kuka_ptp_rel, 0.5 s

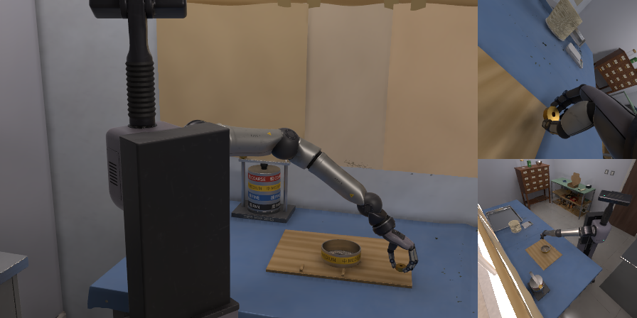R joints 148 94 -109 60 72 -18 0, -234 -653 54, 0 0 -100, -85 -53 0, 23, tips 13 21 104, 18 56 105, 3 56 106, -10 50 102. Torso joints 805. Base. Camera -1193 630 800, 77 -57 -27, -59 -80 0

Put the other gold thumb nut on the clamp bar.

PTP_REL {A1 -0.44, A2 -0.67, A3 0.14, A4 0.62, A5 0.34, A6 -0.36, A7 -0.43}
GRIP(7.6)
SET_thumb({thumb_x -0.1, thumb_y 5.1, thumb_z -0.8})
SET_index({index_x 0.9, index_y -1.7, index_z -0.7})
